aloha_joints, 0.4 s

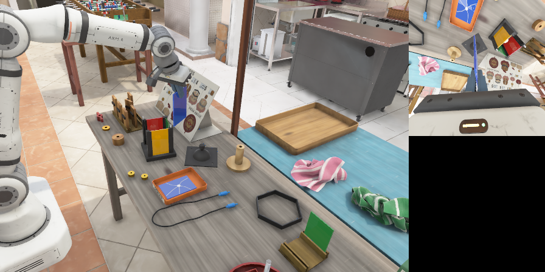R joints 5 10 95 16 52 -37, 626 1 374, 41 19 -89, -41 91 0, 3. Torso joints 480. Camera 122 -787 810, 52 66 -55, 80 -60 4
[0.085, 0.183, 1.659, 0.282, 0.908, -0.642, 0.03, 0.480]

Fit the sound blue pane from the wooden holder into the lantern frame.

[-0.052, 0.186, 1.674, 0.358, 0.945, -0.859, 0.00, 0.480]
